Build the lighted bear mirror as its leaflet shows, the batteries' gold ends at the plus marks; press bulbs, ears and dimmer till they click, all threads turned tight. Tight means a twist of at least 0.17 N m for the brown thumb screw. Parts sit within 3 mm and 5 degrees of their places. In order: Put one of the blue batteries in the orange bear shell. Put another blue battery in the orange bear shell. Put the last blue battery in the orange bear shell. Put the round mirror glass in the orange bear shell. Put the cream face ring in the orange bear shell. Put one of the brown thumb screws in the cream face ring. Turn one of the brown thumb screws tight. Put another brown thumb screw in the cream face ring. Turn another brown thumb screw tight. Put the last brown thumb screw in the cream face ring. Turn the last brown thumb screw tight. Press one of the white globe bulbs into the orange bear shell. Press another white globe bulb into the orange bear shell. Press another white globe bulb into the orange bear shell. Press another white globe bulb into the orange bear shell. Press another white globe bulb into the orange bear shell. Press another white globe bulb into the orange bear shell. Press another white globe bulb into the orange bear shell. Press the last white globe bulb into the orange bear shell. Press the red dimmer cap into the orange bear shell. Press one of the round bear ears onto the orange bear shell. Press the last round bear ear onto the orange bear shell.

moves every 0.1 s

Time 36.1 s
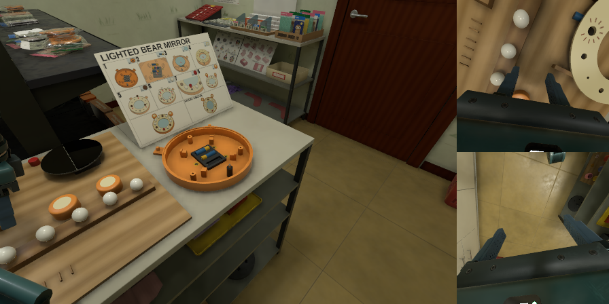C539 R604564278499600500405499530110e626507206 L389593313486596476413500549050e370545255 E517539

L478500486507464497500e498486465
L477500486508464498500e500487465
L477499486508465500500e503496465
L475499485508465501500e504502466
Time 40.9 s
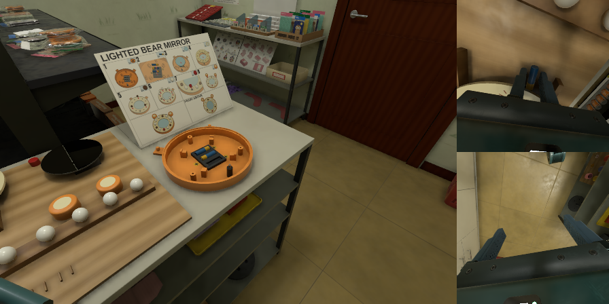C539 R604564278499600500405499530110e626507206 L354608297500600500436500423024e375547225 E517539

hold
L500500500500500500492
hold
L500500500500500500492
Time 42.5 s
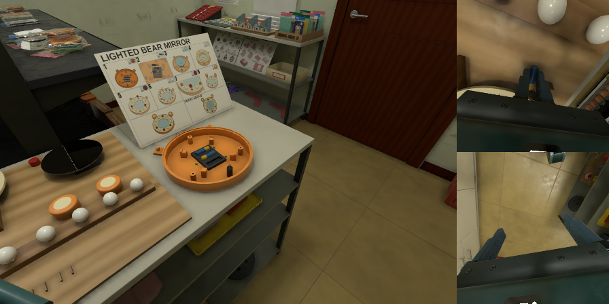C539 R604564278499600500405499530110e626507206 L355606292500600500436500423013e377546220 E517539

L515476505499501500500
L531471510499503500500e498496504
L548477516500509499500e496498510
L558487521500516499500e494500515
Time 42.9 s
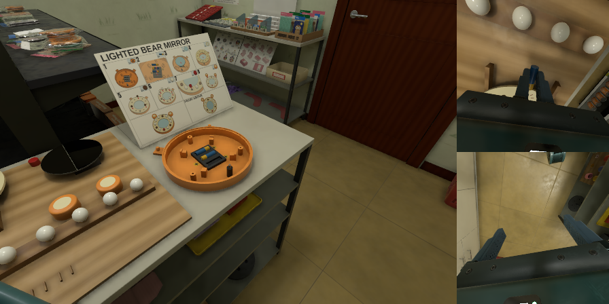C539 R604564278499600500405499530110e626507206 L364596295500600500434500425013e376544222 E517539

L563494524500520499500e491498524
L563497525500521499500e490497534
L563500526500522499500e490500543
L562500528500523499500e491499551
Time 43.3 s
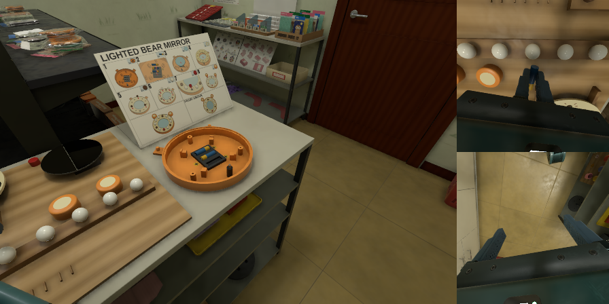C539 R604564278499600500405499530110e626507206 L394593307500600500413500451013e372544236 E517539

L561501529500524499500
L559500529500524499500
L559500531500524499500
L559501533500524500500
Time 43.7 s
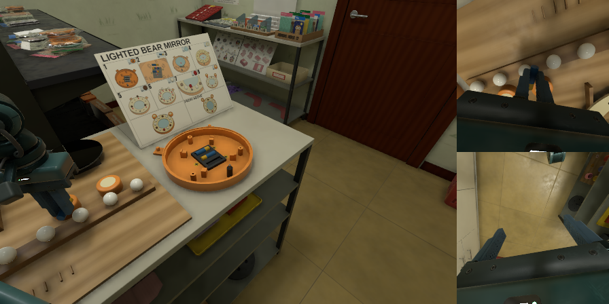C539 R604564278499600500405499530110e626507206 L420593320500600499401500485013e371542264 E517539

L558501535500525500500
L557500536501525499500
L555500537501524499500
L555500539501524499500
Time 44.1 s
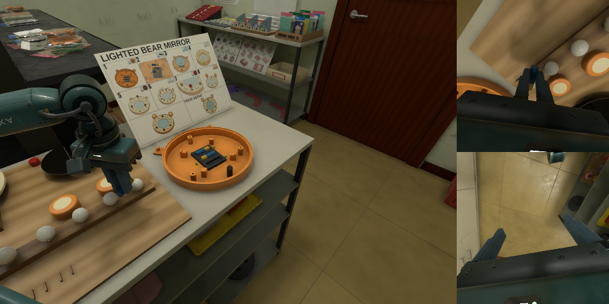C539 R604564278499600500405499530110e626507206 L445594335500600499402500522013e383540293 E517539

Re500501500 L554500541501524499500e545495553
L552500542501523499500
L551500544501522500500
L551501545501522500500
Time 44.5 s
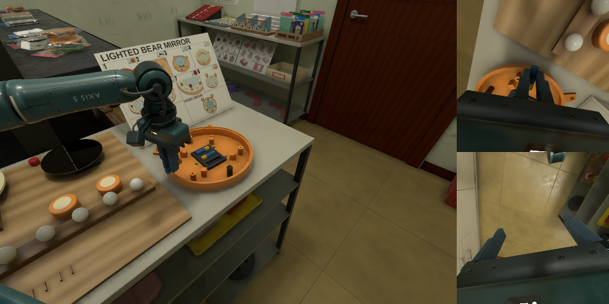C539 R604564278499600500405499530110e626507206 L468593353500600499416501554013e404539314 E517539

L549504546501520500500
L544509544501518499500
L532517534501512499500
L518521521502506500500
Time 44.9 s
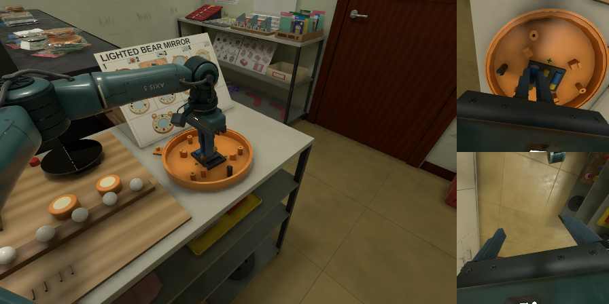C539 R604564278499600500405499530110e626507206 L487597370501600498432502574013e427541325 E517539

L506515510
L500505504501501500500
hold
hold
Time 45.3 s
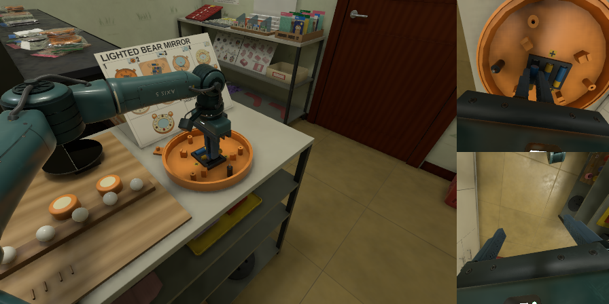C539 R604564278499600500405499530110e626507206 L489601372500600499434501575013e430543326 E517539

hold
hold
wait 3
L499506500
L498513500
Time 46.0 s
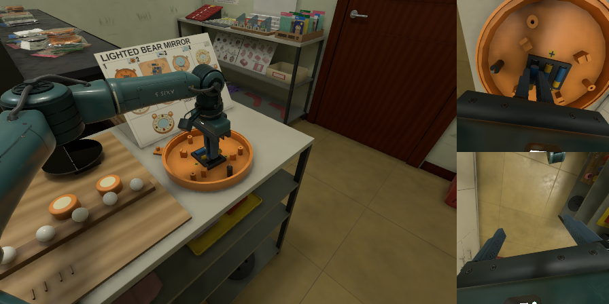C539 R604564278499600500405499530110e626507206 L489602373500600499434501575013e430543326 E517539

L498515500500501500500
L500511501
L500506500
hold
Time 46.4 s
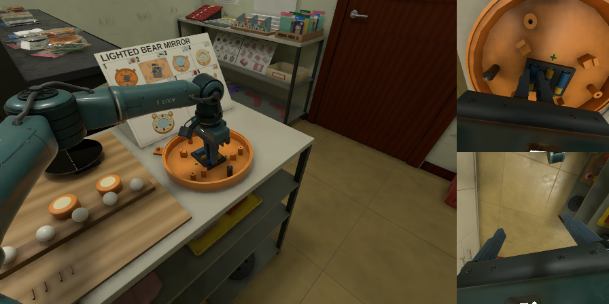C539 R604564278499600500405499530110e626507206 L489607373500600499435501576013e430545326 E517539

hold
hold
L500500500500500500510
L500500500500500500509
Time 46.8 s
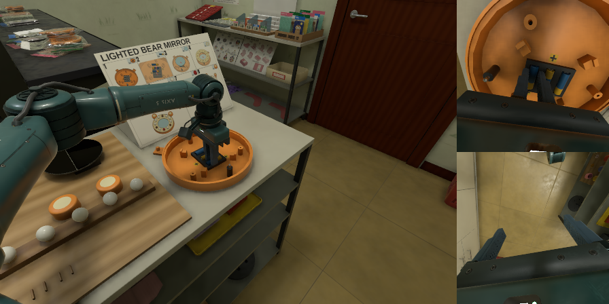C539 R604564278499600500405499530110e626507206 L488607373500600499435501576021e430545326 E517539

hold
hold
L500498500
L500490500
L499480500
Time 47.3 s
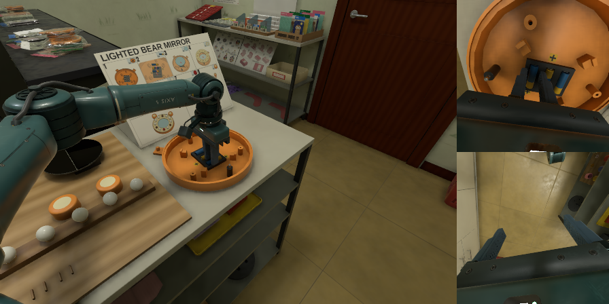C539 R604564278499600500405499530110e626507206 L488605372500600499435501576022e430545326 E517539

L499476500
L500478501
L501487500
hold
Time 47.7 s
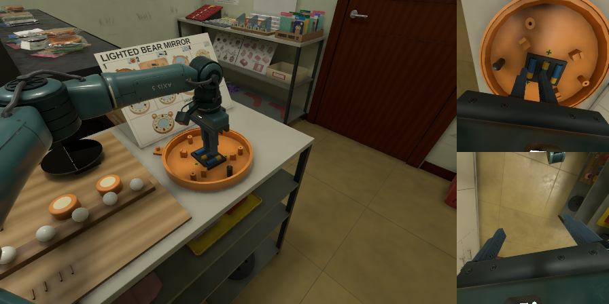C539 R604564278499600500405499530110e626507206 L488597373500600500435501576022e430541326 E517539

L500500500
hold
hold
B500499505
B501497513
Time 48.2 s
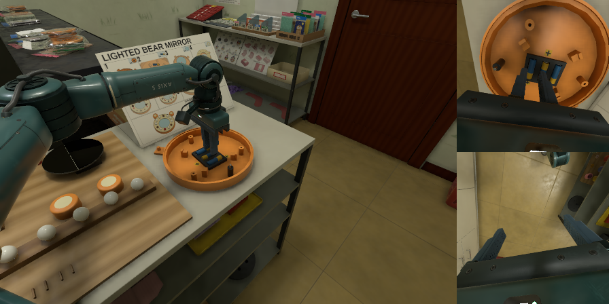C539 R604564278499600500405499530110e626507205 L488597373500600499435501576022e430541326 E517539

B503495523
B505492532
B506490541
B507488549
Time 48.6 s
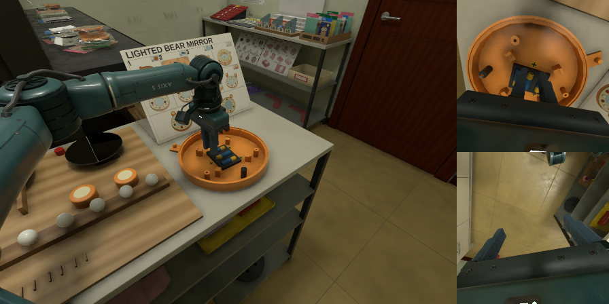C539 R604564278499600500405499530110e625507204 L488597373500600499435501576022e431541327 E517539

B509487556
B510486562
B511484569
B511483573
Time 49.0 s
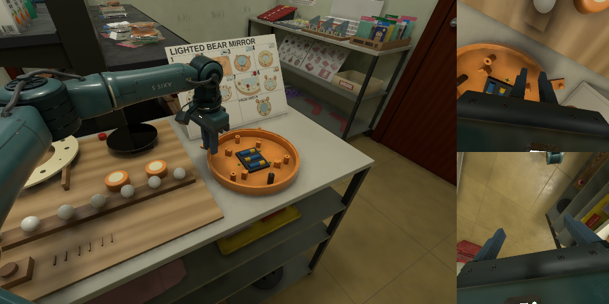C539 R604564278499600500405499530110e625507202 L488597373500600500435501576022e431541327 E517539

B512482578
B512482579
B512481581
B513481582
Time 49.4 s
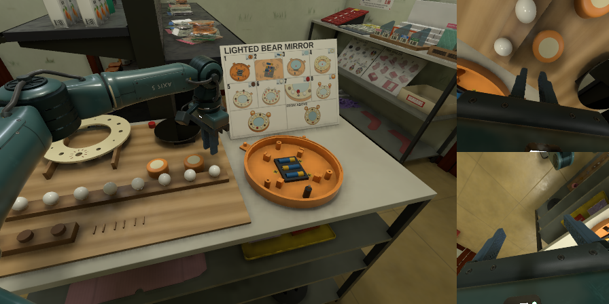C539 R604564278499600500405499530110e624507202 L488597373500600500435501576022e432541328 E517539

B513481582
B512482578
B512483576
B511484571
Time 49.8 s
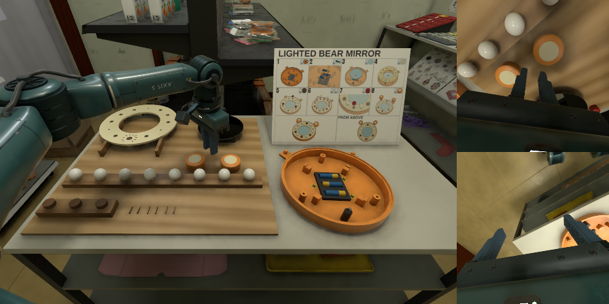C539 R604564278499600500405499530110e625507203 L488597373501600500435501576022e431541327 E517539

B510485567
B509486561
B508487554
B507489546
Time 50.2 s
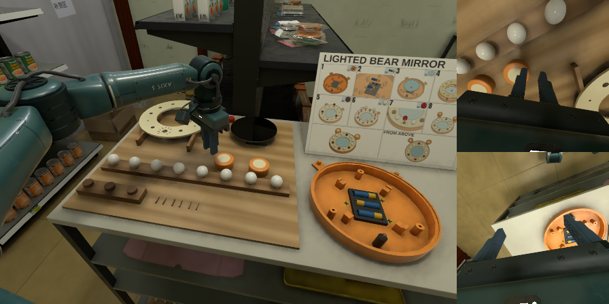C539 R604564278499600500405499530110e625507204 L488597373501600499435501576022e431541327 E517539

B505491537
B504493528
L500500500500499500500 B503495519
L500500500 B502498510
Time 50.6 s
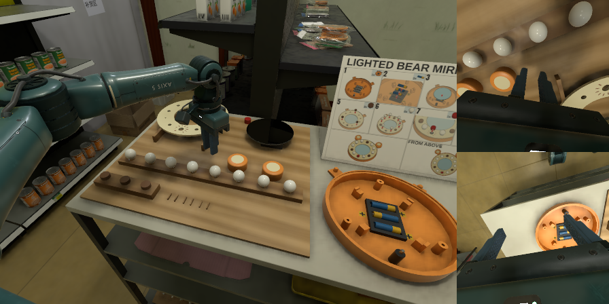C539 R604564278499600500405499530110e626507206 L488597373501600499434501575022e430541326 E517539

hold
hold
hold
hold
hold
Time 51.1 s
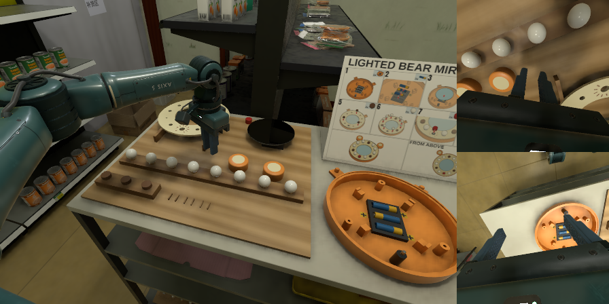C539 R604564278499600500405499530110e626507206 L488597373501600499434501575022e430541326 E517539

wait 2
R501500499500501501500
R503500498501503501500
R504500497501504501500e501505493
R505500496501504502500e501505491
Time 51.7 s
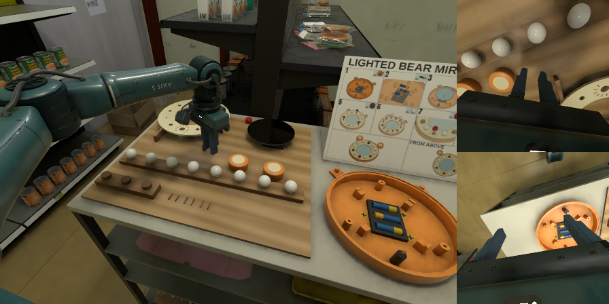C539 R605564277498600501406498533110e627508204 L488597373500600499434501575022e429541326 E517539

R505499495502505503500e502509489
R505500495502506504500e503511487
R505501495502507504500e502511488
R505502495502507505500e503515488
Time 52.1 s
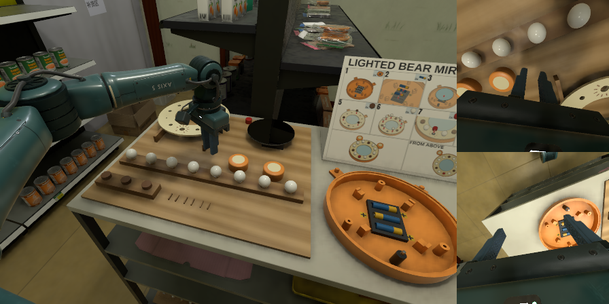C539 R607564275493600505409491541110e628513199 L488597373501600499434501575022e429541326 E517539

R504502495503507506500e503518489
R503503496503507506500
R500504498502507507500
R498505499502506508500e504523495
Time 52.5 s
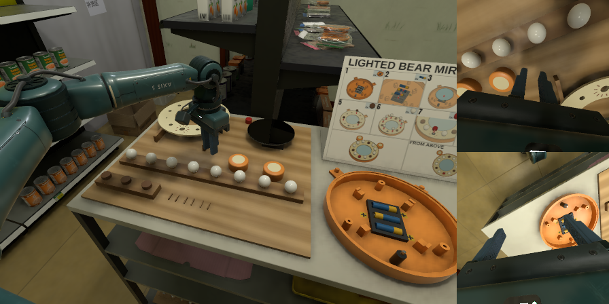C539 R608565274484598510415481550110e630522195 L488597373501600499434501575022e429541326 E517539

R496506501502505508500e504523496
R493506503502504509500e505527500
R490505506502503509500e505526505
R487505508501502509500e506526509
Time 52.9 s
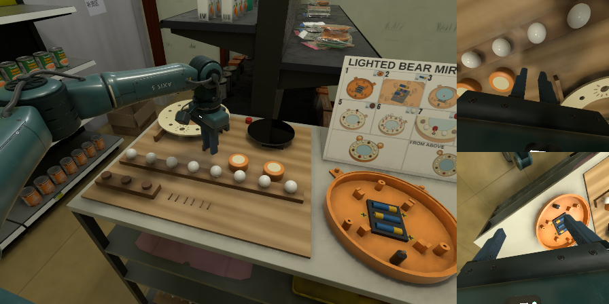C539 R605567275472595515422468554110e631533195 L488597373501600499434501575022e429541326 E517539

R484504509501500508500e505526513
R482502512501499507500
R480501513500498506500e505526525
R478500515500496505500e504507522
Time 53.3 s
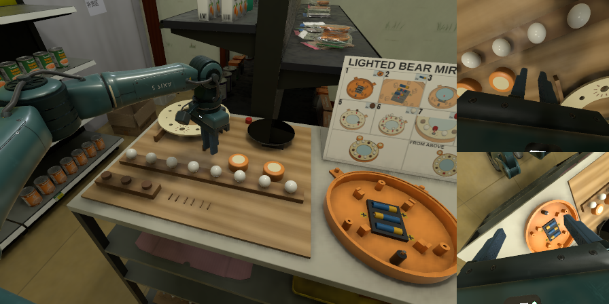C539 R598569280461591515425460553110e634546204 L488597373500600499434501575022e429541326 E517539

R476497514500495504500e503501524
R475495515499494502500e503505531
R476494514499494500500e502502531
R476493513499493499500e500497533
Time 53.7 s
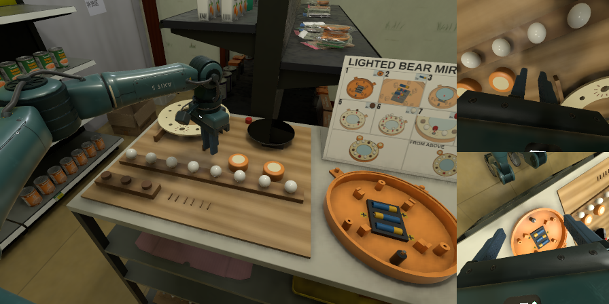C539 R587566286458590510422458547110e635547216 L488597373500600499434501575022e429541326 E517539

R477492511499493497500e499494532
R477491511499494495500e498489532
R479492509499494494500e497485530
R482492507498494493500e496483527 Le500501501
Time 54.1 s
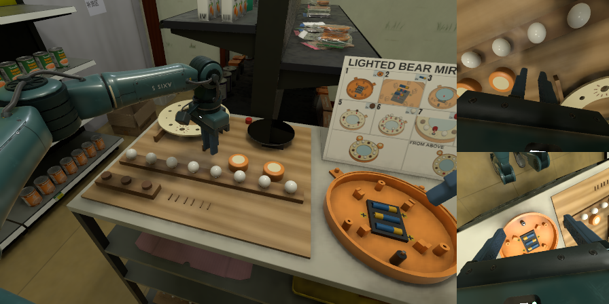C539 R577563291463593504415465540110e634542230 L488597373500600499434501575022e430541326 E517539

R484491506498495492500e494480526
R486491505499496491500e494479522
R488492504500497490500e493478519
R491493503500498490500e492478517
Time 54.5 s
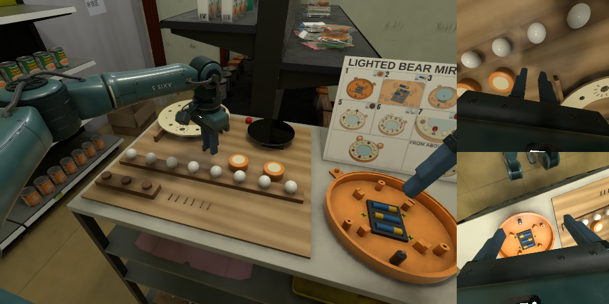C539 R571560293476597500409477535110e631533240 L488597373500600499434501575022e430541326 E517539

R493493503499498491500e492477514
R494493502500499491500e492479512
R496494502500500492500e492480509
R497495501500500492500e493482507
